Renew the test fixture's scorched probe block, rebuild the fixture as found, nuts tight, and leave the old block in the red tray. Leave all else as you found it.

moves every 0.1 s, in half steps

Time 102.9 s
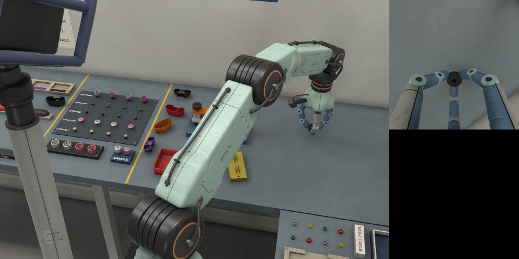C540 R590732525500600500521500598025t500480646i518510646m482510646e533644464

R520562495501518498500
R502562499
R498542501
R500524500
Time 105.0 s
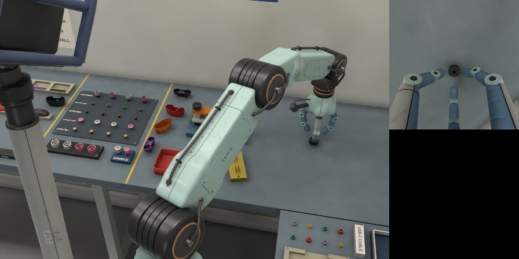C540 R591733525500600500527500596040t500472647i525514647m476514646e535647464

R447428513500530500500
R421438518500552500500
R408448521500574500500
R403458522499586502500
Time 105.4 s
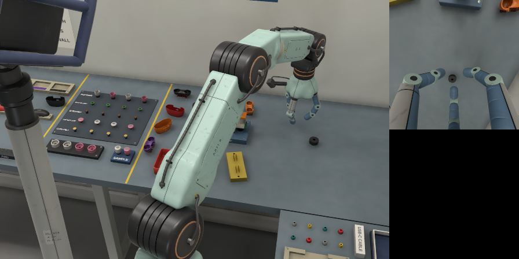C540 R573720529501600500566499575040t500472647i525514647m476514646e524635462

R401462523499590502500
R398466525499590502500
R398470525500588500500
R399474523500588500500
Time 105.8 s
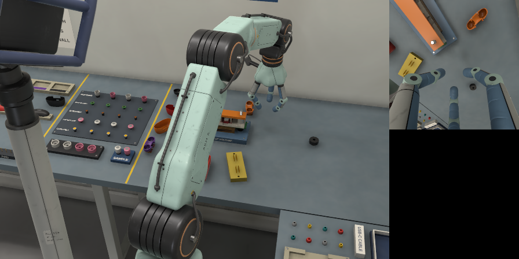C540 R551713534501600500599499517040t500472647i525514647m476514646e512626461

R399478523499588502500
R394480524499590502500
R394482526500590500500
R394488526500590500500
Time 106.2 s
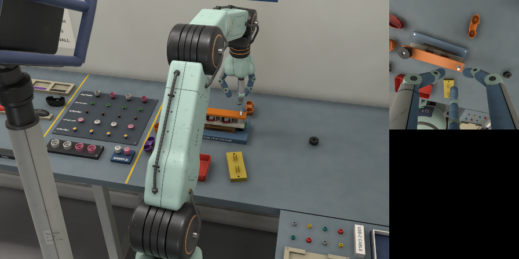C540 R527709539501600500587499451040t500472647i525514647m476514646e501622460

R394492526500590500500
R394502524500590500500
R394512524502592501500
R414528519502578501500
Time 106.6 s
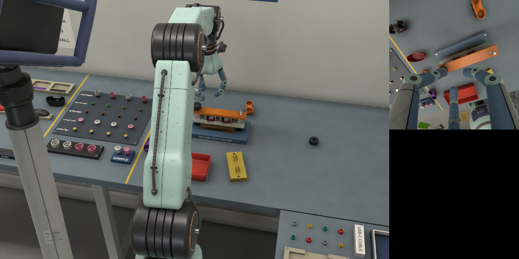C540 R504710544501600500537500407040t500472647i525514647m476514646e492622462

R444544514499558502500
R471552507499536502500
R489554503
R498542499
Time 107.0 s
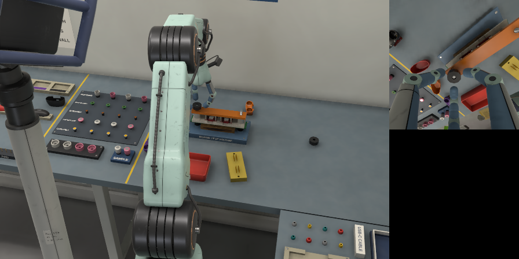C540 R498721545500600500516500401040t500472647i525514647m476514646e489625465

R502522501
R502510499
hold
R500500500500502500500
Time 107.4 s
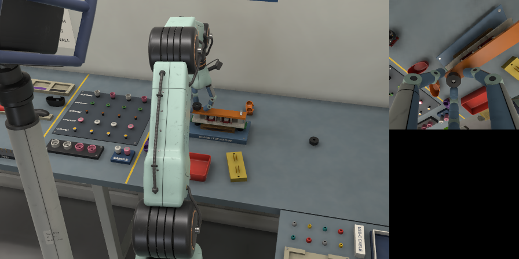C540 R499723545500600500516500401040t500472647i525514647m476514646e489626466

hold
Rt500501500i498499500m501500500
Rt500511500i495497500m509495500
R502498501500498500500
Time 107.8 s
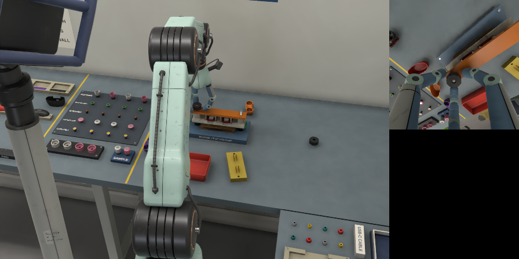C540 R499723545500600500516500401032t500477647i522513647m479512647e489626466

Rt500505500i495497500m504498500
Ri495497500
R500500500500498500500t500504499i498499499m503498499
R500500500500496500500t500517493i484491491m519489490
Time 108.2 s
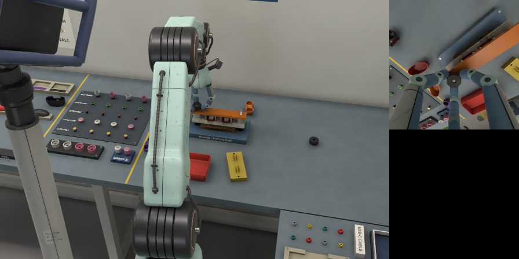C540 R499723545500600500517500402026t500479647i518510647m481511647e489626466

R500500500500488500500t500526486i472484480m531482479
R500498500500478500500t500523488i475486484m528484482
R501498498500470500500t500521489i478486486m525485484
R502498499500466500500t500520490i479485487m525486485
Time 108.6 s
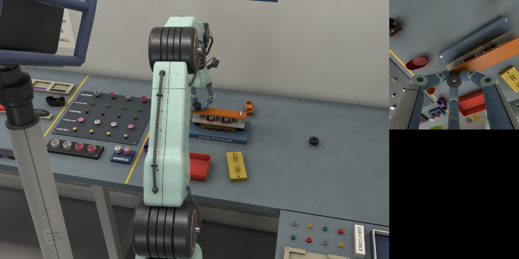C540 R499723545500600500535500406023t500481647i516511646m482509646e489626466

R502498499500464500500t500521489i479484486m527486484
R501498498500466500500t500523487i477483483m530485481
R501498498500468500500t500525485i474481480m532484478
R502498501500468500500t500526485i473481480
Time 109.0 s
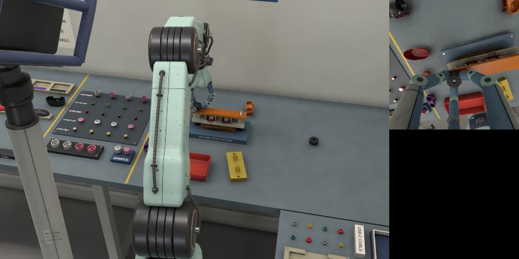C540 R499723545500600500557500418022t500481646i516510646m483509646e489626466

R502498501500466500500
R502498499500464500500
R502498499500454500500
R502498499500444500500
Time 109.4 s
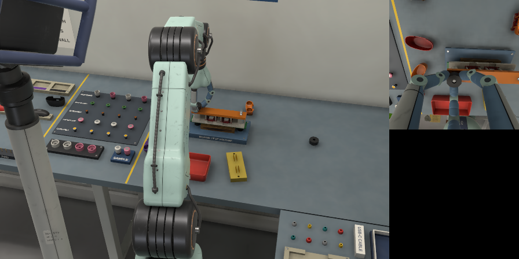C540 R498723545500600500580500440022t500481647i516510646m483510646e489626466

R502498499500454500500
R502498501500478500500
hold
hold
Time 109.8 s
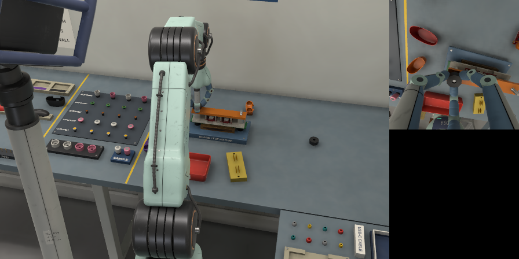C540 R498723545500600500589500453022t500481646i516510646m483510646e489626466

R502498499500454500500t500519490i480486487m524488486
R502498499500408500500t500506498i494495497m507496497
R502498501500392500500t500501500i499500500m501500500
R502498501500392500500t500501500i499500500m501500500
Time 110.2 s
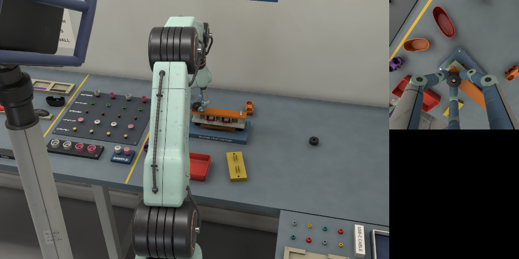C540 R499723545500600500599500517026t500479648i517511646m481510647e489626466

R502498501500390500500m501500500
R502500499500392500500
R502500499500392500500m502500499
R502500501500390500500t500504498m503500499
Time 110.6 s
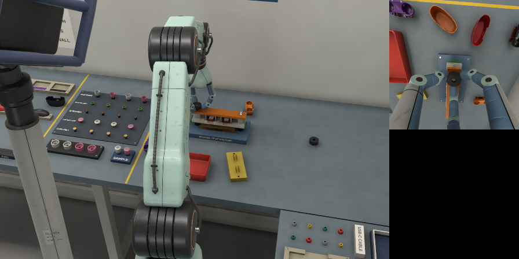C540 R499723545500600500555500584026t500478648i518512647m482510647e489626466

R502500501500392500500i497498499
R500500500500390500500t500505498i497497498
R500500500500392500500m503499499
R502498501500392500500t500505498i496496498
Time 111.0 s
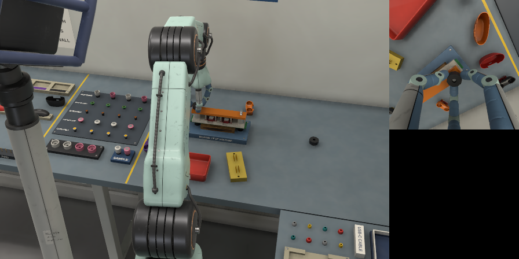C540 R499723545500600501475500597026t500479647i518512646m482510647e489626466

R502498501500392500500t500505498
R500500500500390500500t500505498i495495498
R500500500498390499500t500505498
R502498501498392499500t500505498i494495498
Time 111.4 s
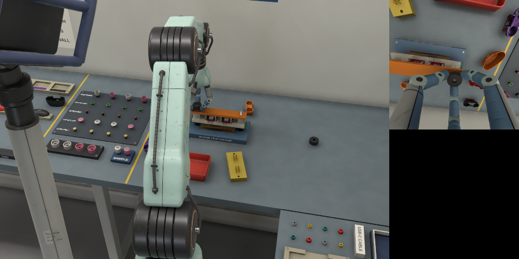C540 R499723545500600500412500547025t500480647i518512647m482510647e489626466

R502498501500392500500i494494497m504498498
R500500500500392500500t500506498
R500500500500392500500i493493496
R500498500500392500500i493492496
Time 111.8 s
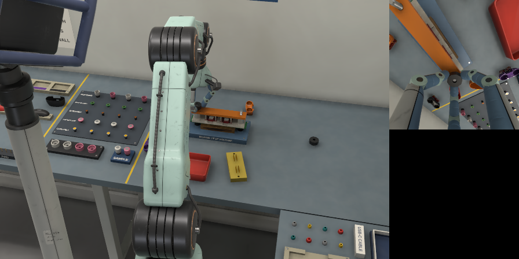C540 R499723545500600500406500467025t500481647i518512646m482511647e489626466

R502498501500392500500m504497498
R502500501500398500500i493492496m505497498
R500500500500436500500i492491496
R500498500500478500500m506497498
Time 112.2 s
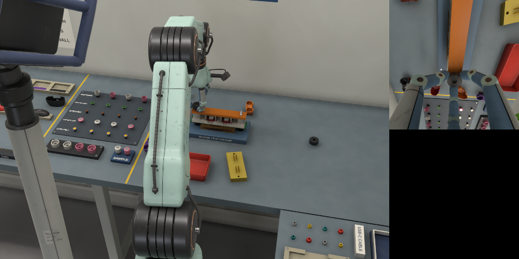C540 R499723545500600500440500420025t500481647i517511646m481510647e489626466

Ri492492496m507497498
hold
Rt500499497i497495496m502500497
R500500500500502500500t500495498i501497497m499502498
R500500500500506500500t500494498i502497497m498502498
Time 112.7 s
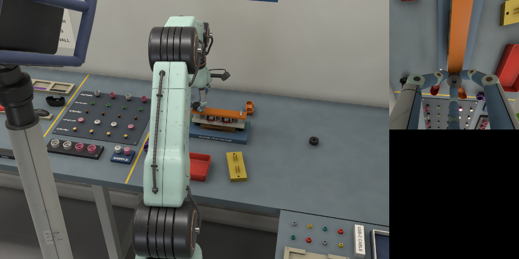C540 R499723545500600500439500420028t500478645i519510645m480511646e489626466

R500498500500516500500t500494500i503499499m498503499
R500498500500530500500t500496501i504501500m498502500
R500500500500564500500t500498502i504503501m497502501
R500502500500598500500i503504502
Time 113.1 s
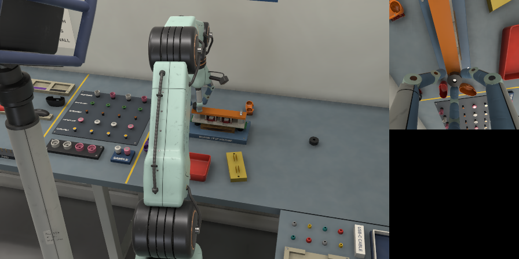C540 R499722545500600500414500448036t500473646i523510644m478513646e489626466

R500502500500614500500
R500500500500616500500i501503502m499500501
R500500500500618500500
R498500499500618500500
